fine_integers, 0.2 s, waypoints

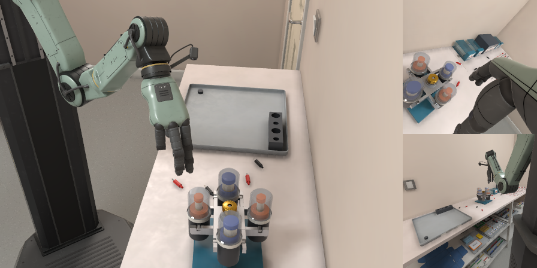R 627 148 276, 1 1 -100, 96 -28 1, 115, tips 19 -13 147, 31 126 149, 8 125 150, -13 48 80. Base. Camera 1317 -233 883, -68 44 -58, 54 84 0
62673,14808,27621,-25160,-18797,-302,11520,1914,-1301,14746,3107,12574,14905,785,12521,14967,-1326,4837,7956,0,0,0

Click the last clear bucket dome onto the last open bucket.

done
